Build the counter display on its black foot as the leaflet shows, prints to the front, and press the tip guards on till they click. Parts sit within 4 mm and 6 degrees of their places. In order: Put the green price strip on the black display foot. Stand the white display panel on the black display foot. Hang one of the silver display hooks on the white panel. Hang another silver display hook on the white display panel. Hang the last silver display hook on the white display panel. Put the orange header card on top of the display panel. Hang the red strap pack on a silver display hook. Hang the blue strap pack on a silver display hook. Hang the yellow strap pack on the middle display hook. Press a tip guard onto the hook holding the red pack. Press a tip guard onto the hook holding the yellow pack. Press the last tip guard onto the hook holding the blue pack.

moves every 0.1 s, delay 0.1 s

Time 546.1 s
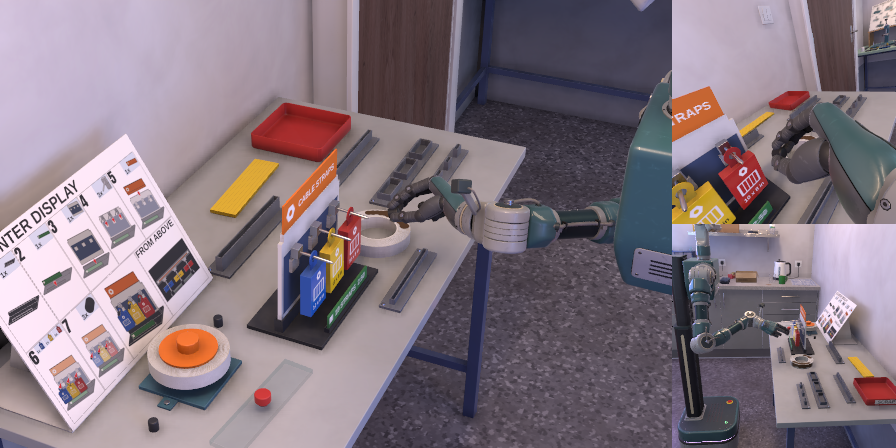C534 R526748624415548522511474596007t515535624i524555625m506559625r490543556l478542551e640746620

R499501485495511515500
R498500485495511515500
R498500485495511514500e486511473
R497500485495511514500
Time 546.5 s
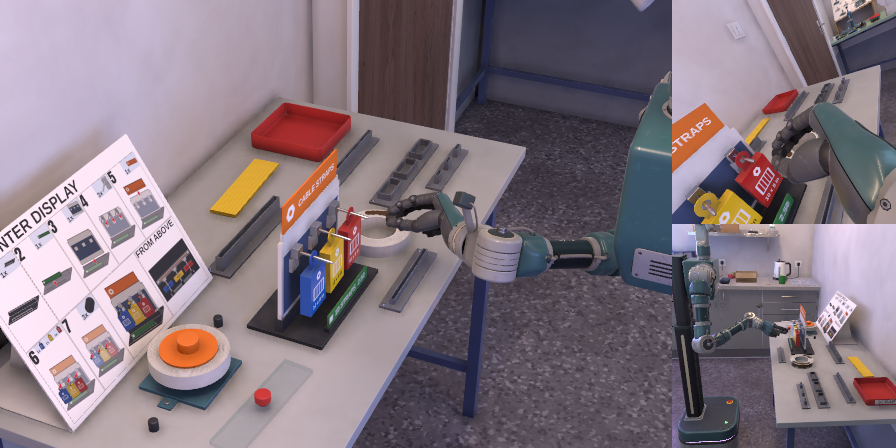C534 R525748620411533532529485595007t515535624i524555625m506559625r490543556l478542551e636753606

R496499487495510513500
R492499492496508510500
R488499497498505507500
R488499501499503504500
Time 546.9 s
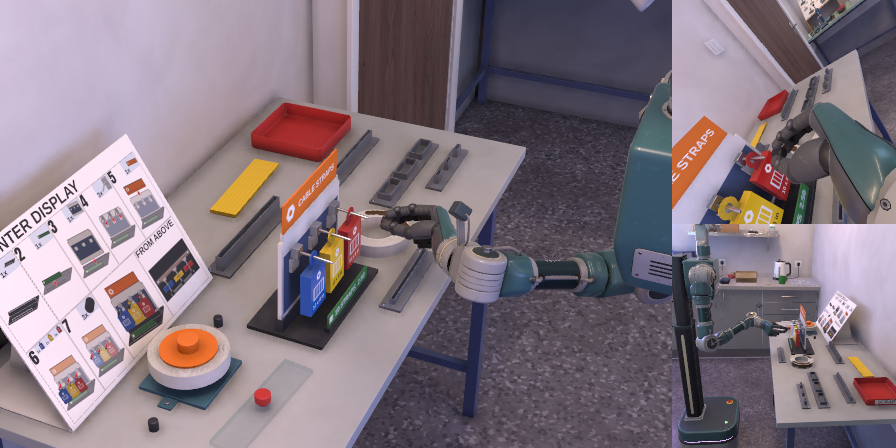C534 R522747615412519544545499590007t515535624i524555625m506559625r490543556l478542551e630756596

R491499503
hold
hold
hold
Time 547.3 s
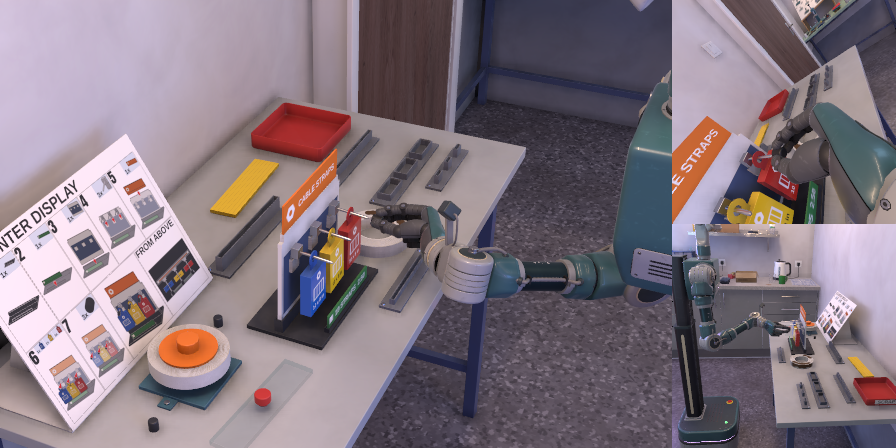C534 R519747616413517545546500589007t515535624i524555625m506559625r490543556l478542551e625757594

R499499499
R498499499500499499500
R496499500
R496499500
R495499501
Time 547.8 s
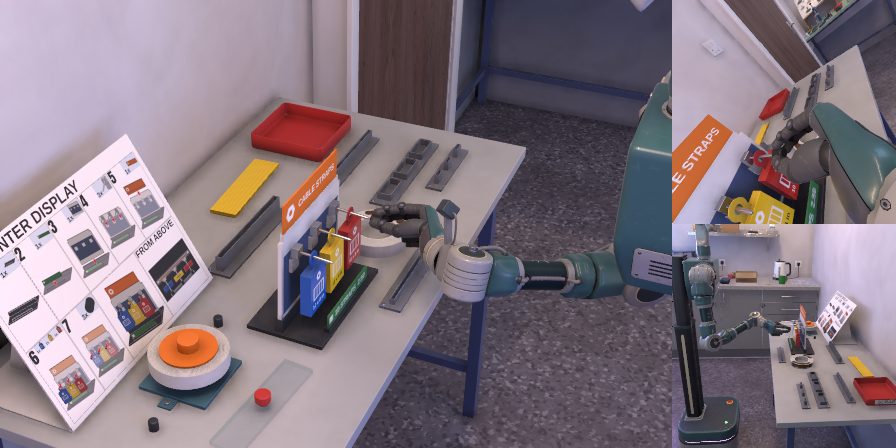C534 R518747617412518545545500589007t515535624i524555625m506559625r490543556l478542551e625757594

R495499501
R495499501500499499500
R495498501499499498500
R495496502499500497500
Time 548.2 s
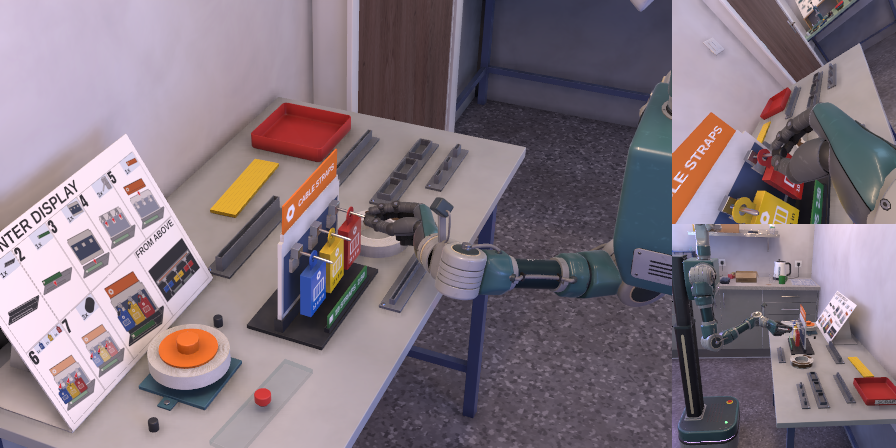C534 R515747617412518544545500589007t515535624i524555625m506559625r490543556l478542551e623756595

R494495501499500497500
R495495501498500496500t500514495e491499503
R496496502498500496500
R496497501
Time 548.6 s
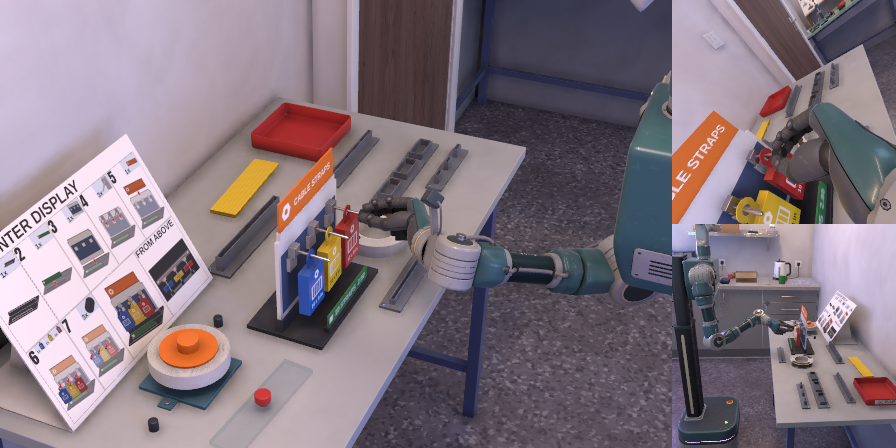C534 R513745618413524543545500589007t515535624i524555625m506559625r490543556l478542551e619756595

R497498500500500499500
hold
R501500499
R502502498501500502500
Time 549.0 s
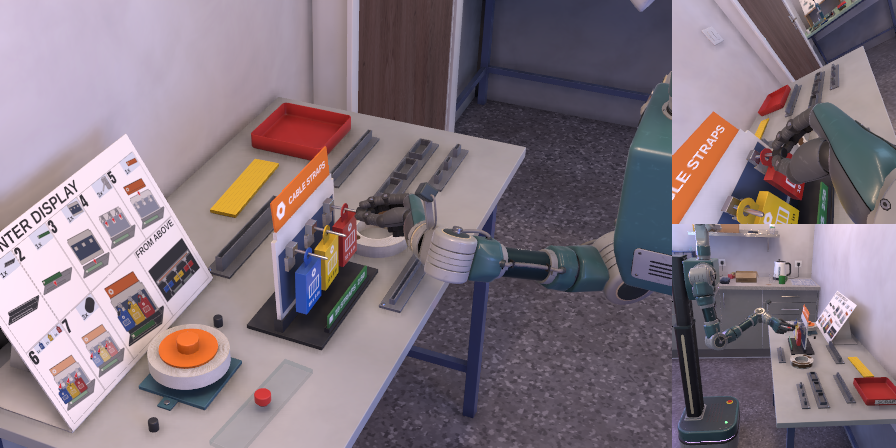C534 R512744619414526543545499590007t515535624i524555625m506559625r490543556l478542551e618756595

R504503497501500503500
R506503497502500504500
R506503496502500504500
R506503496502500503500
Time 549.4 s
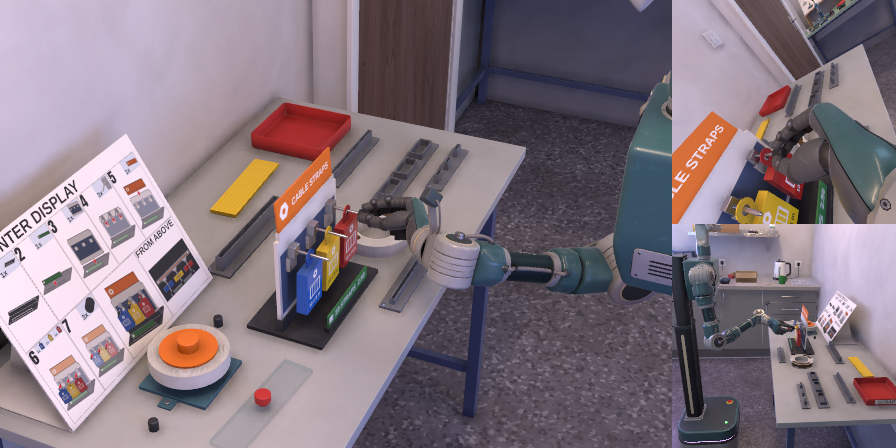C534 R513745619413522544545500589007t515535624i524555625m506559625r490543556l478542551e620756595

R505503497501500503500
hold
R503500498
hold
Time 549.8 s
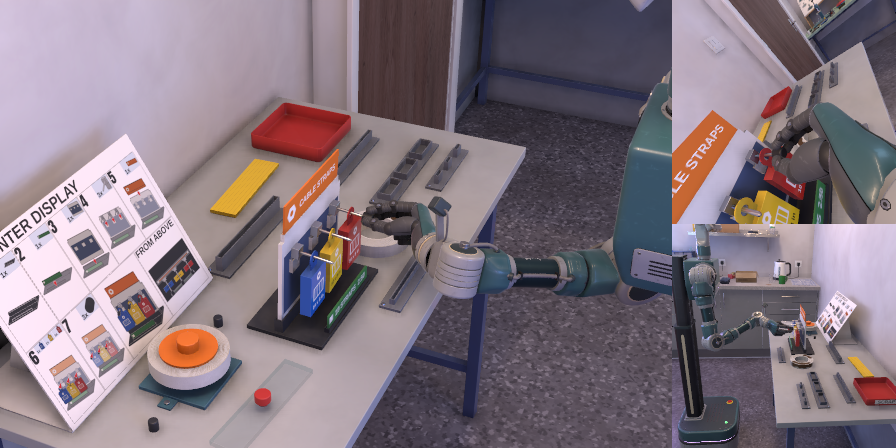C534 R515747618412518544545500590007t515535624i524555625m506559625r490543556l478542551e622756595

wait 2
R502499498t501507498i499497499m500496498
Rt499500500i500499500m500499500
Rt500499500i500501500m500501500
Rt500499500i500502500m500502500
Rt500499500i500503500m500502500
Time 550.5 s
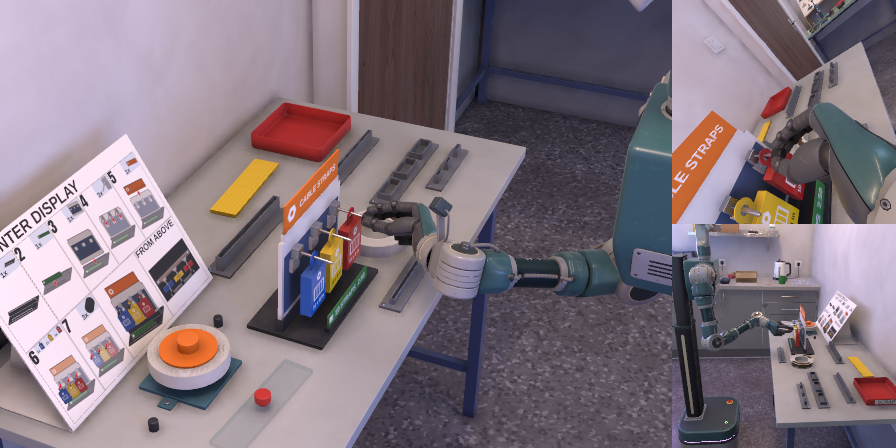C534 R515747618412518544545500589010t514533625i524555626m506560626r490543556l478542551e623756595

Rt500498500i500503500m500503500
Rt500496500i500507500m500503500r500499504l500498502
Rm500501500l501497503
Rt500499500r500498507l501498505
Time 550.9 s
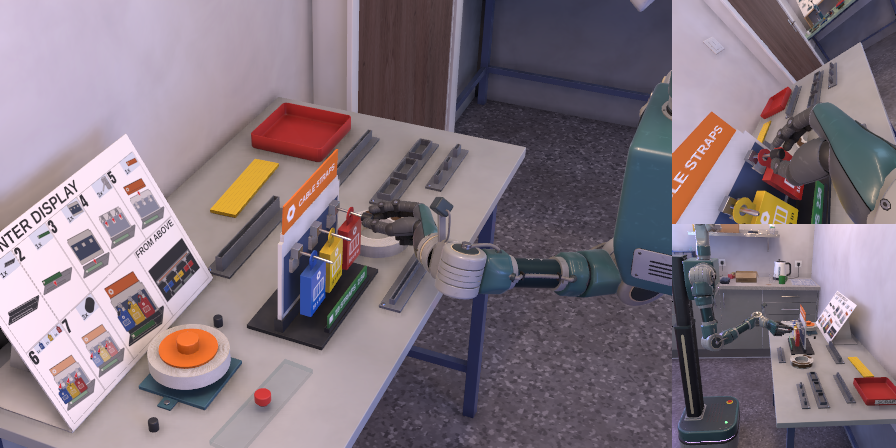C534 R516747618412518544545500589016t514531625i524560626m506564626r490542557l478541552e623756595

hold
Rr500500503l500499503
Rr500500502l500500502
Rr500500502l500500502
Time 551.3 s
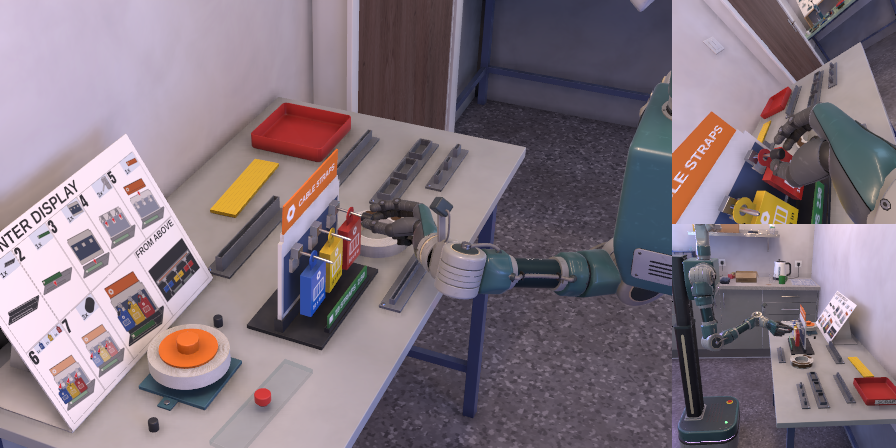C534 R515747618412518544545500589019t514530625i524564626m506564626r490541564l479539558e623756595

hold
Rr500500502l500500501
R502499498t501495500i500504500m500505500l500500501
R504499497i500505500m500506500
R509497495
R515493493501500498500t500498500
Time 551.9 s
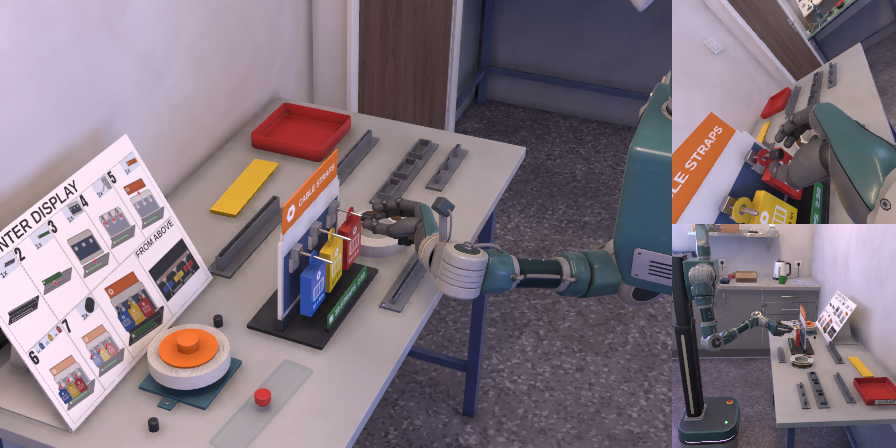C534 R516746617412518544545500589028t515526625i524568626m506569626r490541566l478539559e623757595

R516485494501499496500
R512475497500497493500e504498508
R506466502499496489500e494497511
R499458507500495486500e481496512
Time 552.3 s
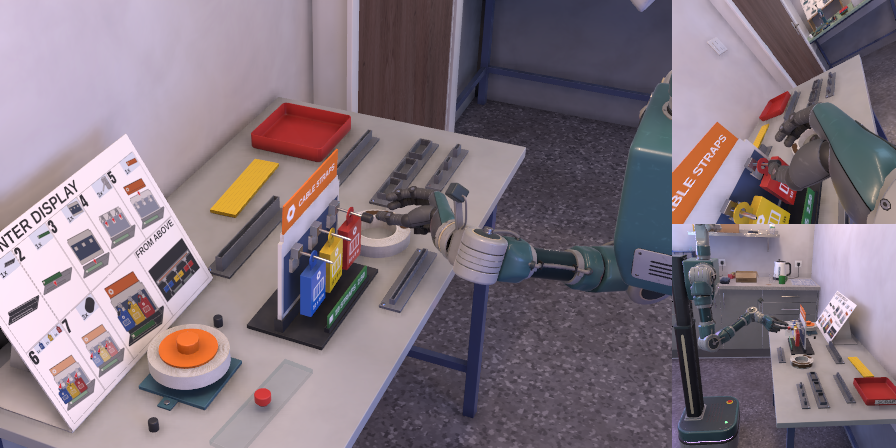C534 R522739616412525541542497591030t515525625i524569626m506570626r490541566l478539559e627756596

R495454510500494485500e469495512
R493453510500494484500e461493513
R494454509500494484500e456489513
R494457508500495485500e454485513
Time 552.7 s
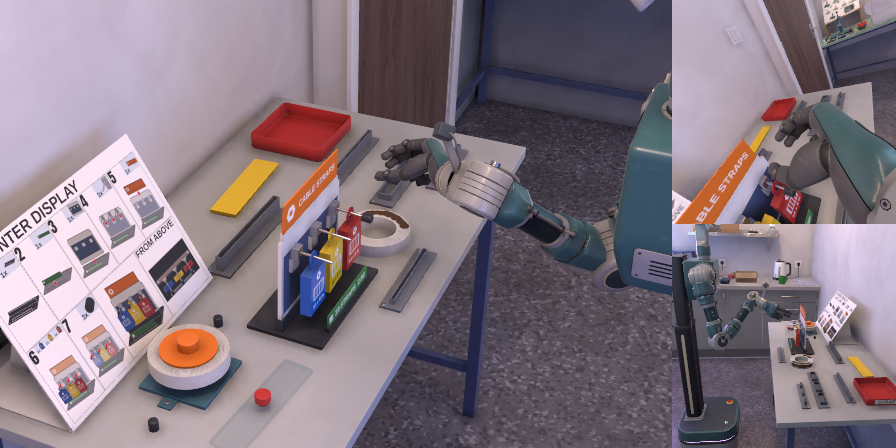C534 R520720620417545534533489594030t515525625i524569626m506570626r490541566l478539559e615754601

R496465507500496488500e461485512
R497475505500497492500
R499486502500498496500
R500494500
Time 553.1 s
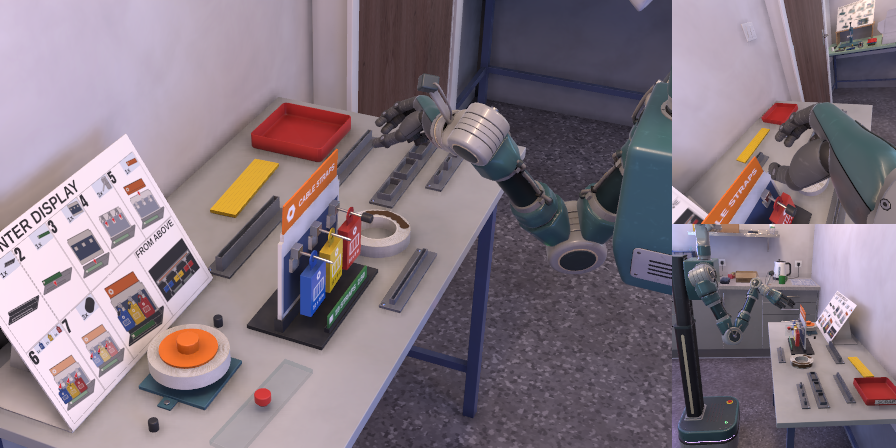C534 R518708623423557529525485596030t515525625i524569626m506570626r490541566l478539559e599748606

hold
hold
hold
B501503500
B505513500
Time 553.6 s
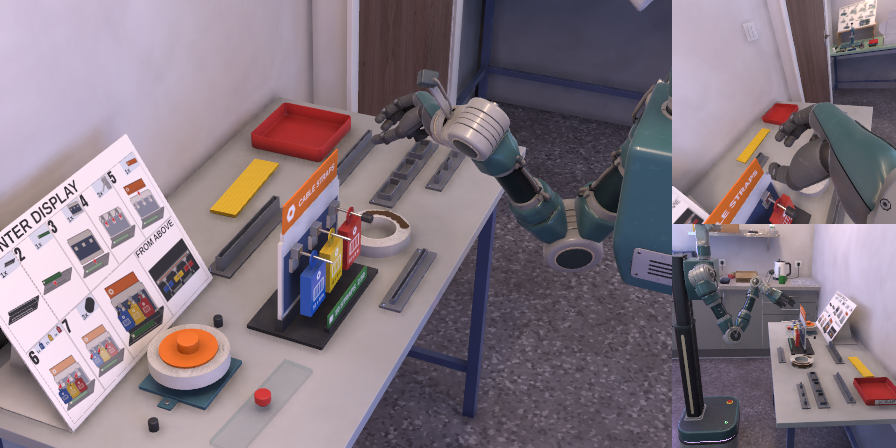C534 R518707623424558529525485596030t515525625i524569626m506570626r490541566l478539559e597748606

B509528500
R497499495501500499500 B514542499
B517551499
B518556499
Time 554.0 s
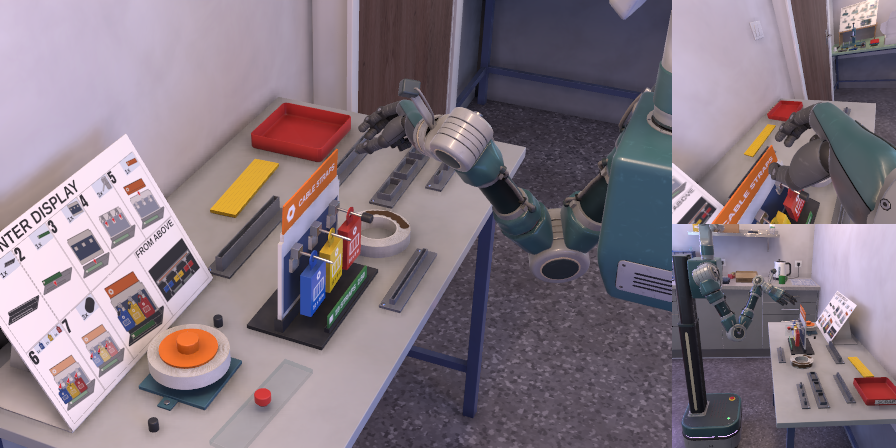C534 R509707613424558529525484596030t515525625i524569626m506570626r490541566l478539559e590748598

R502500501 B518555500
B516550499
B514540499
B509528499
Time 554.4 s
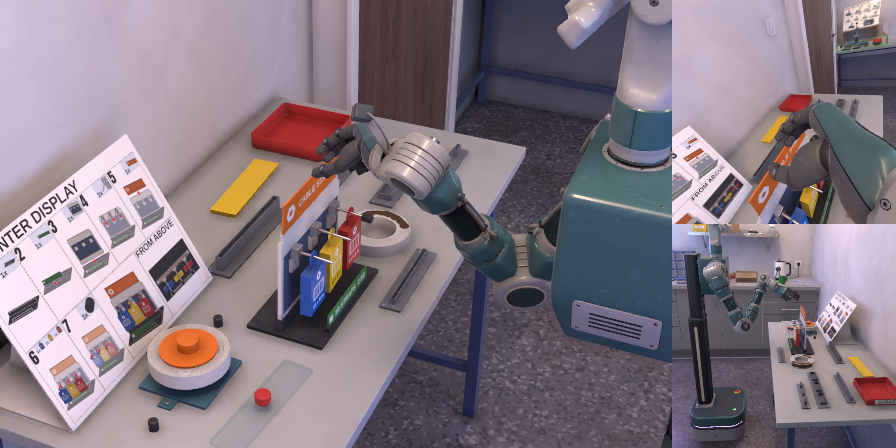C534 R493707596424558530525484595030t515525625i524569626m506570626r490541566l478539559e574748580

B505513500
hold
hold
hold
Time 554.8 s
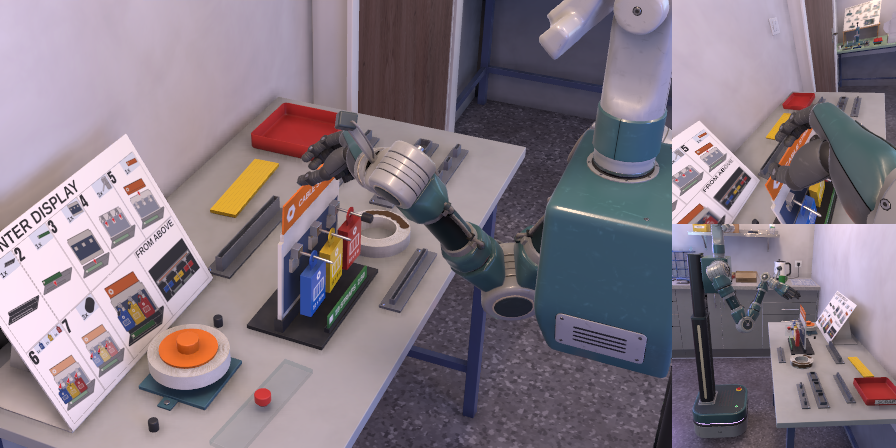C534 R490707592424558530525484595030t515525625i524569626m506570626r490541566l478539559e568748574

hold
hold
hold
hold
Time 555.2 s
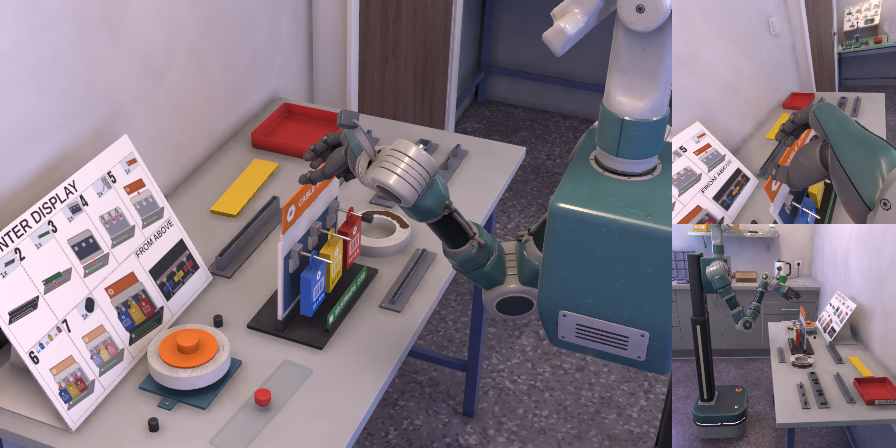C534 R490707592424558530525484595030t515525625i524569626m506570626r490541566l478539559e568748575

hold
R496498503500499497500
R491497508500498494500
R483496515500496490500
